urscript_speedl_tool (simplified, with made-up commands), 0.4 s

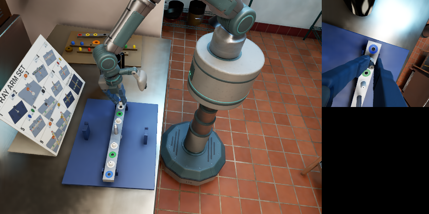R -92 795 695, 22 97 5, 98 -22 -2, 15. Base. Camera 1777, 7 76 64, 100 -10 0

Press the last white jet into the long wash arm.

speedl(in_tool([0.003, -0.003, 0.001, 0.00, 0.00, 0.00]), a=5)
rq_move(225)
set_base([0.000, 0.000, 0.000])
